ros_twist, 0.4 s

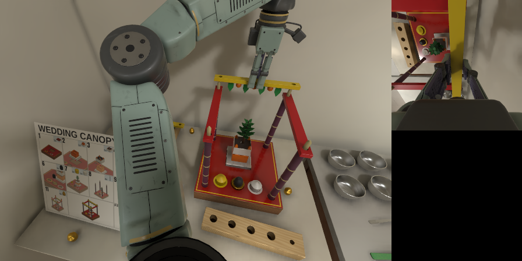R 653 -315 1095, 0 1 -100, 90 -44 -1, 23. Base. Head -14 44. Camera 235 -20 1346, 69 -18 -70, -25 -97 0

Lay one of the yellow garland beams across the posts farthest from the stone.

twist: {linear: {x: -0.001, y: 0.000, z: -0.023}, angular: {x: 0.00, y: 0.00, z: 0.00}}
gripper: {position: 0.015}
cmd_vel: {linear: {x: 0.000, y: 0.000}, angular: {z: 0.000}}
head: {pan: 0.00, tilt: 0.00}
